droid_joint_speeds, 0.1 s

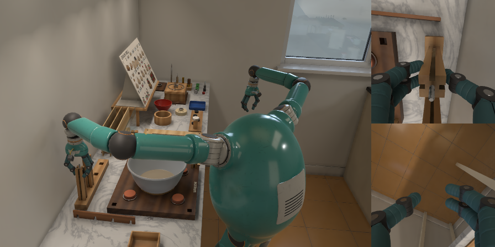R joints 69 93 -57 84 99 -90 -69, 444 -520 1003, 0 0 -100, 21 98 0, 34, tips 0 -26 145, 12 25 146, -12 25 146. L joints 92 100 -90 78 -72 85 42, 413 582 1019, 0 -1 -100, 70 71 -1, 23, tips 0 20 145, 12 -21 147, -12 -20 146. Torso joints 477. Base. Camera -729 1004 1847, 67 -58 -46, -64 -77 3

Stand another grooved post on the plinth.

[0.00, 0.00, 0.00, 0.00, 0.00, 0.00, 0.00, 0.73, 0.000, 0.000, 0.000, 0.000, 0.000, 0.000, 0.000, 0.000, 0.000, 0.14, 0.01, 0.13, -0.09, -0.04, 0.28, -0.01, 0.94, 0.000, 0.000, 0.000, 0.000, 0.000, 0.000, 0.000, 0.000, 0.000, 0.000, 0.000, 0.000, 0.00]
